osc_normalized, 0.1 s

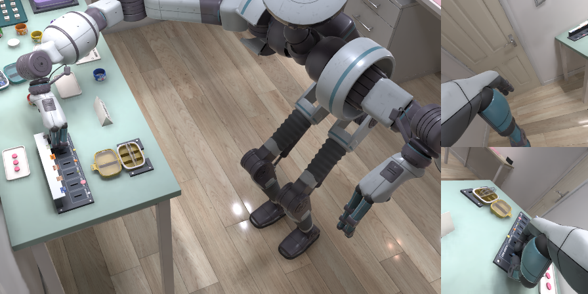R 821 -345 817, 13 4 -99, 17 98 6, 4, tips 24 41 133, 26 76 135, 8 54 93. L 421 511 1088, 0 0 -100, -100 0 0, 119, tips 21 14 152, 30 -130 154, 6 -130 154. Base. Camera 1146 823 2066, -44 -50 -74, -79 62 4

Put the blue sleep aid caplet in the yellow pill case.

[-0.001, 0.002, -0.007, 0.000, 0.000, 0.000, 0.94, 0.000, 0.000, 0.000, 0.000, 0.000, 0.000, 0.000, 0.000, 0.000, 0.000, 0.000, 0.000, 0.000, 0.000, 0.000, -1.00, 0.000, 0.000, 0.000, 0.000, 0.000, 0.000, 0.000, 0.000, 0.000, 0.000, 0.000, 0.000]
